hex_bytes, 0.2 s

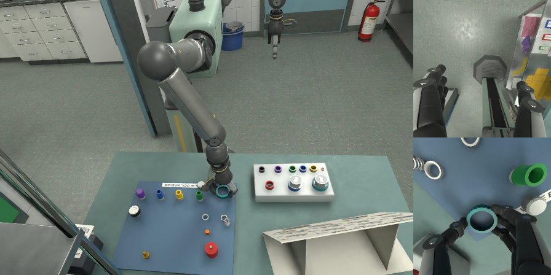R -47 919 610, 1 100 1, -80 0 60, 50, tips 0 -34 144, 23 25 147, 0 33 146, -23 23 146. L 255 710 1289, 0 100 0, -14 0 -99, 126, tips 0 76 145, 23 -74 147, 0 -74 147, -23 -74 147. Base. Camera 945, -9 71 70, 99 12 0

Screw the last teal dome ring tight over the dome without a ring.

800800800800800800BA780080E7FE8007EE7FD8007DE7FF8007E27FF800800800800800800000800800800800800800800800800800800800800800800
